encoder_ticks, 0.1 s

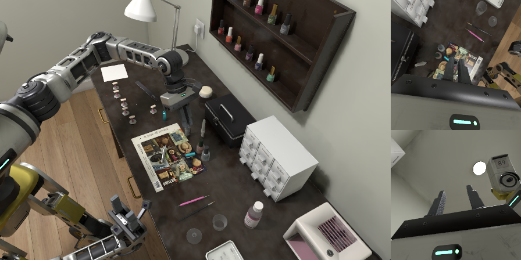R joints 25 -10 -50 59 13 97 -163, 380 50 241, 0 0 100, -90 43 0, 51. L joints 105 87 -95 106 -81 75 -12, 434 399 216, 36 -22 -90, -51 -86 1, 11. Torso joints 342. Camera 612 -190 889, -16 64 -75, 95 30 5
2335,1936,1478,2719,2201,3153,188,51,3248,3038,969,3250,1130,2906,1910,11,342

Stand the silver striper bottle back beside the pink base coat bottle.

2335,1936,1478,2718,2201,3153,188,51,3215,3058,963,3191,1095,2872,1916,0,342
